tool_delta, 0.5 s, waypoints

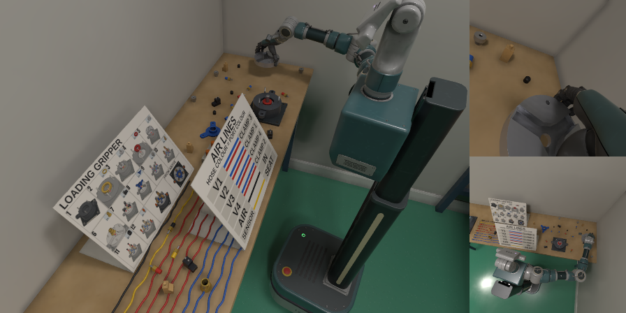R 161 789 1397, 0 100 1, -62 -1 78, 96, tips 15 -13 121, 21 120 115, 4 120 116, -14 116 116, -28 113 96. Base. Camera 884, 0 73 68, 100 0 0

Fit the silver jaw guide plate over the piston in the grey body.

R567424451500500458500t498538503i499480507m500489503r501493503l500501500 B500500500
